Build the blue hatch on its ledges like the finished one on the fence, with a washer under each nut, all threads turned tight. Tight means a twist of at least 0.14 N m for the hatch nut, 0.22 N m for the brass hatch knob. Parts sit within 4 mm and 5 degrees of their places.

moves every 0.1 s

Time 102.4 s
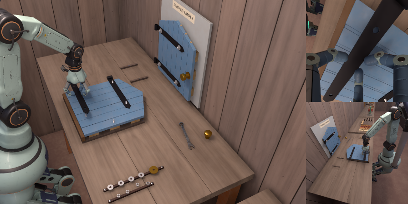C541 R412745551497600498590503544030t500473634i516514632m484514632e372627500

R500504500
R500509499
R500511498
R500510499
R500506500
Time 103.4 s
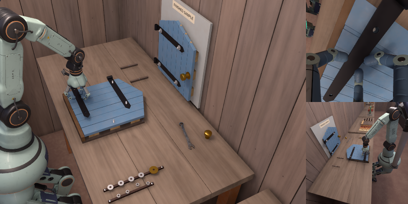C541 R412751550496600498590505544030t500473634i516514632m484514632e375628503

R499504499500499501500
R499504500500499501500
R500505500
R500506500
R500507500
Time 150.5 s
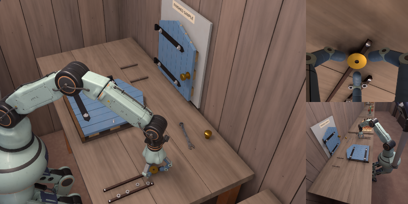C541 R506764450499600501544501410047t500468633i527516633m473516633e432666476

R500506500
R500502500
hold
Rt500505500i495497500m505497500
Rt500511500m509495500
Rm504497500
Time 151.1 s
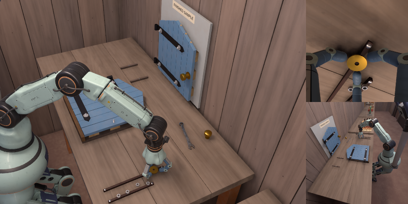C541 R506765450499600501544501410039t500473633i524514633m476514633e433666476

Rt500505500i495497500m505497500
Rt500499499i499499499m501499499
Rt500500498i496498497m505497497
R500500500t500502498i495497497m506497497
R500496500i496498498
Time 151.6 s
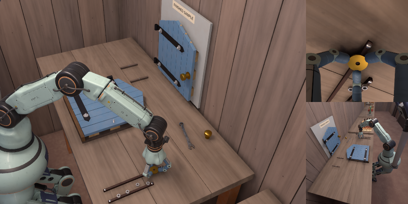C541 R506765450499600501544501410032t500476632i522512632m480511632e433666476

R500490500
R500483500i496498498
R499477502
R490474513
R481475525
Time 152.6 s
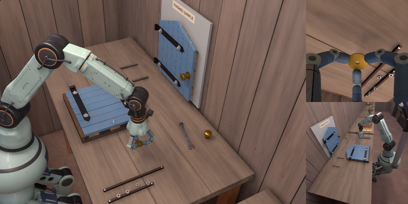C541 R488748474500600500544500410030t500477632i521511632m480511632e413644490

R467490544
R468490544
R468491543
R468491542
R469492542i496499498
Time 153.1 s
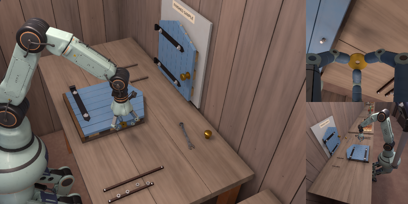C541 R470743498500600500544500410030t500477632i521511632m480511632e396634499

R471495539
R476500533
R486506520
R495510508
R499508502
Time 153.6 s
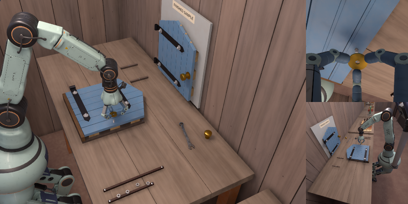C541 R459744512499600500544500410030t500477632i521512632m480511632e389631502

R500503500
hold
hold
R500507500
R499513500
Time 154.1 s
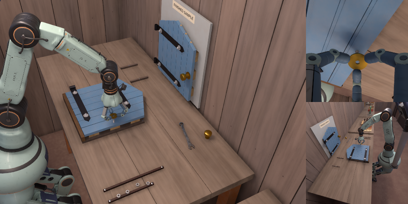C541 R459747512499600501544501410030t500477632i521512632m480511632e390632502

R499515501
R500515501500501500500
R500512500
R500509500
R500509500
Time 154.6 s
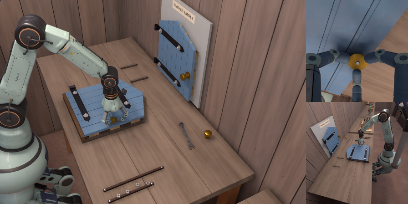C541 R459753512499600501543501410030t500477632i521512632m480511632e394634503

R500509500
R500505500
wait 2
Rt500501499i498499499m502499499
Rt500500499i499500500m501500500
Rt500498500i502501500m498501500
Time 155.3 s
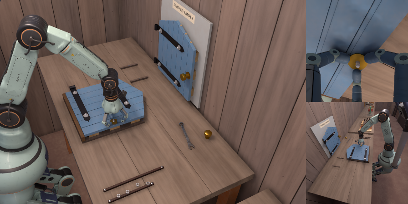C541 R459755512499600501543501410031t500477632i521512632m480511632e396634503

Rt500495500i504502500m496502500
Rt500494501i506503500m494504500
Ri503502500m495503500
hold
Rt500499500
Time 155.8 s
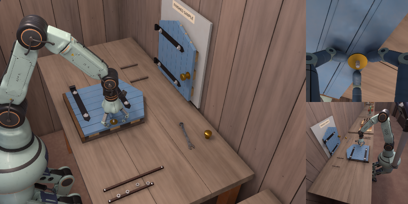C541 R459755512499600501543501410042t500471633i526514632m475515632e396634503

R500497500
R500492500
R501482496500499500500
R502472490500497500500
R503474477500493500500t500506500i496498500m504498500
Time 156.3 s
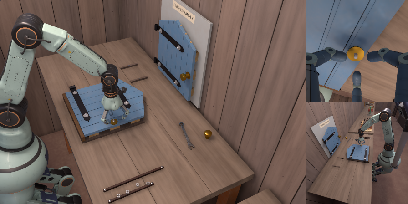C541 R459748511499600501545501411043t500470632i526514632m474515632e391632502

R505487460500488501500
R507499450500485501500m504498500
R508504448500484500500t500503500i496498500m504498500
R507505447499483499500t500502500m504498500
R506505448499484499500t500502500i496498500m504498500
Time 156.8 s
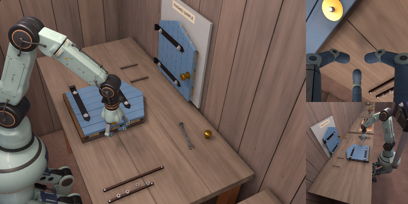C541 R463746485499600502568502426031t500477632i520512632m480512632e393633496

R507506448499484500500t500500499i498499499m502499499
R508506448499484500500t500507496i490494494m510494494
R508506448499484500500t500502499i497498499m504498498
R506506449499484500500t500507497i490494495m510494494
R506506448499483500500t500499502i501500502m499500502
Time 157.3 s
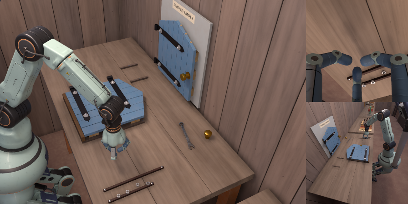C541 R467749456499600501587502450016t500482630i513508629m487508629e402637486

R507506447499483500500t500498503i504503504m495503504
R508506448499484500500t500496503m493504505
R507506448499484499500
R506506451499485499500
R506507456499486500500i501500500
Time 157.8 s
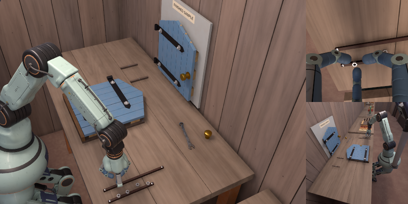C541 R471752428499600501598501479024t500479633i517510633m483510633e411645471

R504510468500490500500
R502512485500495500500
R501509495
hold
R500501500
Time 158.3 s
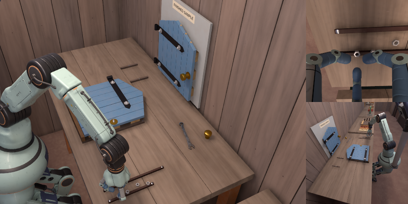C541 R472756419499600501599501489025t500479633i517510633m482510633e415650465

hold
hold
R500505501499501499500
R500511501499502499500
R500515500500502500500
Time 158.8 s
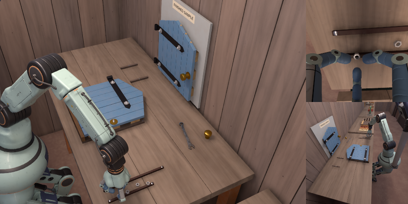C541 R472759419500600500599500487025t500479633i517510633m482510633e415650465

R500516500500502500500
R500514500500502500500
R500510501
R500506500
R500502500
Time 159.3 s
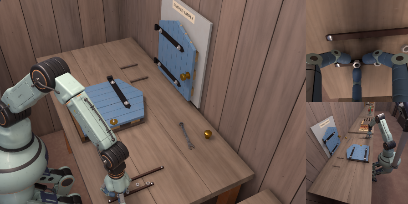C541 R472765419500600501599501485025t500479633i517510633m482510633e417653464

hold
Rt500506500i495497500m504497500
hold
Rm504497500
Rt500504500i495497500m505498500
Rt500504500i495497500m505498500
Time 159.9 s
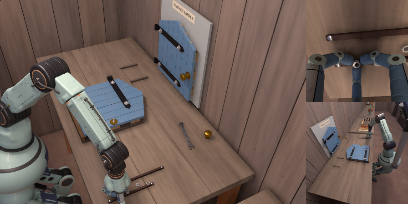C541 R472765419500600500599500485014t500485633i513507633m487507633e417653464

Rt500504500i495498500m505498500
Rt500500499i494498499m500500499
Rt500501498i495499496m504498497
Rt500503497i493498494m506497495
Ri494498495
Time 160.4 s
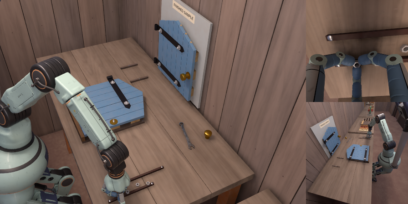C541 R472765419500600500599500485010t500487632i511505633m488507633e417653464

R500500500t500502499i496500497m505497497
R500496500m504497498
R500491500
R500483500
R499477502
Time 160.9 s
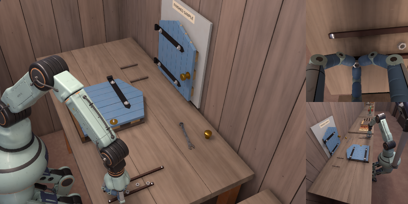C541 R472762419500600500599500485009t500487632i511506633m488506633e416651465

R494475514
R487476528
R482483540i497498498m505498497
R479490547i496498498
R478494549
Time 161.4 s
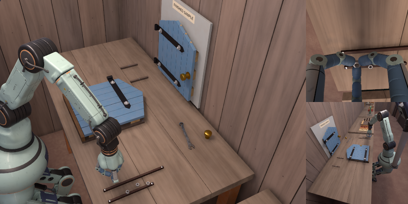C541 R466751433500600500599500485009t500487632i511506632m488506633e405640477

R478494548t500502499m505497497
R478494549i495498497
R478494550
R478494550
R478494549
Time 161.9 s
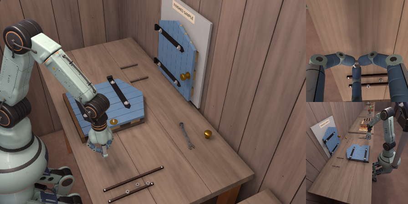C541 R452747463500600500599500485009t500487632i510505633m488506633e390631492

R479494548
R478494549
R478494550
R478494550
R478494550i496497498
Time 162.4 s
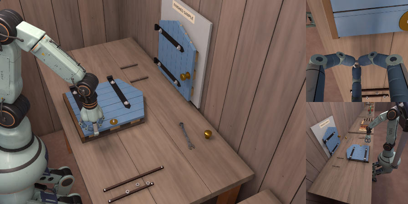C541 R441745487500600499599500485009t500487632i510505633m488506633e373627499

R478494550
R478494550
R479494549
R481498545
R484502539
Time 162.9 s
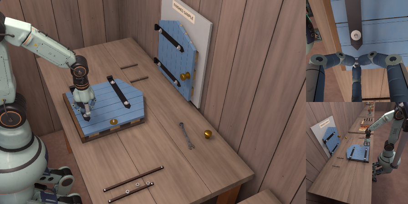C541 R427742515500600499599500485009t500487632i511505633m489506633e362625496

R491508524
R497511510
R500508503
hold
hold
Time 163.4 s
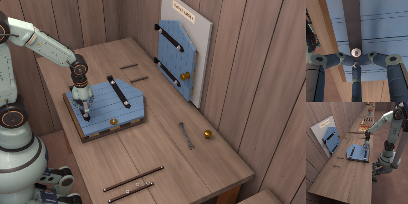C541 R425745522499600500599501485009t500487632i511505633m489506633e365626496

hold
R500504499
R500509499
R500513499
R501515499
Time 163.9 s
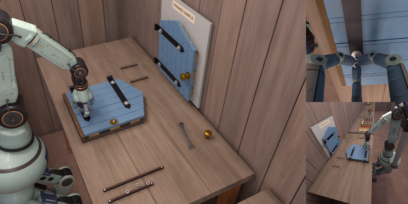C541 R425750521499600500599501485009t500487632i511505633m489506633e368626497

R501513499
R500509499
R500506500
R500505500i497498498m504498498
R500504500t500501500i499499500m501499499
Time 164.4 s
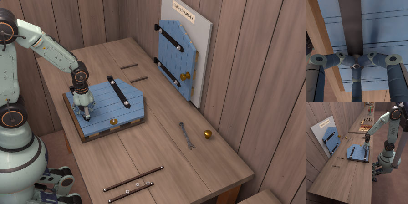C541 R425753521499600500599501485009t500487632i511504632m488506633e371627499

Rt500499500i501501501m499500500
Rt500497500i503502501m497502500
Rt500495500i504503500m496503500
Rt500494501i506504500m495503500
Rt500496501i504503500m497502500
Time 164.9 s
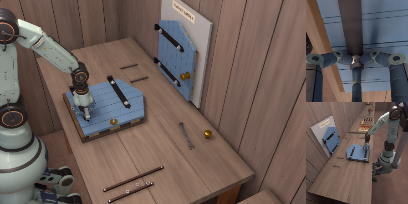C541 R425754521499600500599501485018t500482632i515507633m485508633e372627499

Rt500499500m499501500
hold
Ri500501499
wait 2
R499496501
R498493502
R497493504
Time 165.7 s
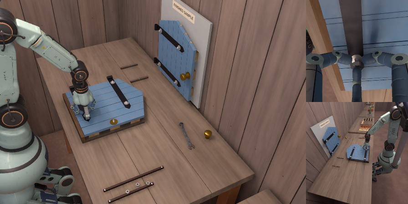C541 R424752522499600500599500485022t500481632i517509632m483509633e370626498

R497495505
R498497505
R499499505
R499499505
R498499504
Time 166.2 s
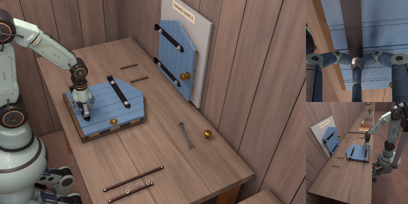C541 R423751524499600500599501485022t500481632i517509632m483509633e369626498

R498499504
R499499504
R500500503
R499501502
R499501501
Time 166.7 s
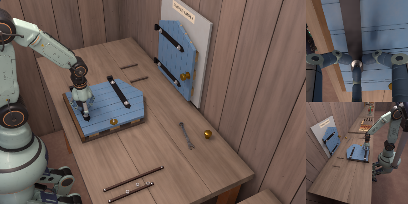C541 R423750526499600500599501485022t500481632i517509632m483509633e369626498

hold
hold
R502499497500501500500
R503499493
R504500490
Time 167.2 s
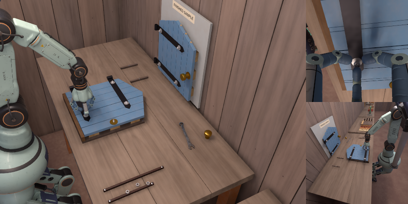C541 R423750524499600500599501484022t500481632i517509632m483509633e369626498

R504502489
R503506493
R501508498
R500505499
R500502500
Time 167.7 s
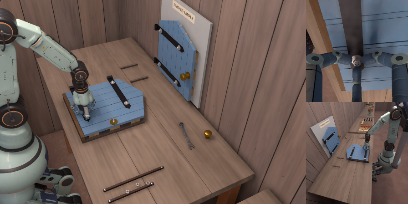C541 R424753522499600500599501484022t500481632i517509632m483509633e371626499

hold
R500500500
R501500498
R507500490500501500500
R512500484
R506500496
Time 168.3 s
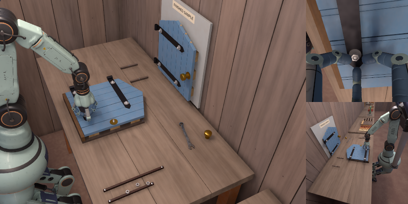C541 R427753518499600500599501483022t500481632i517509632m483509633e372627499

R499500513
R502500520
R510500521
R506500516
R495500510
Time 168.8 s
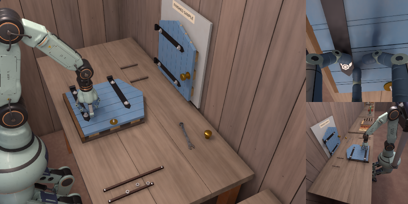C541 R429753526499600499599501483022t500481632i517509632m483509633e375627501

R486500498
R484500489
R482500492
R478500498m498497500
R482501495
